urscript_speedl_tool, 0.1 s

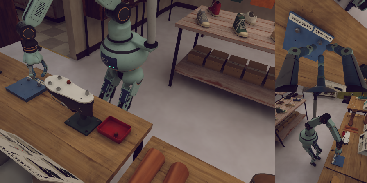R -494 691 981, 0 100 -1, 85 0 -53, 31, tips 0 -23 146, 20 12 146, -20 12 147. Base. Camera 1561, 4 61 79, 100 -6 0

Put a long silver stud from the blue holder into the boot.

speedl(in_tool([0.000, 0.000, 0.000, 0.00, 0.00, 0.00]), a=5)
rq_move(199)
set_thumb([0.000, 0.000, 0.000])
set_index([0.000, 0.000, 0.000])
set_middle([0.000, 0.000, 0.000])
set_base([0.000, 0.000, 0.00])
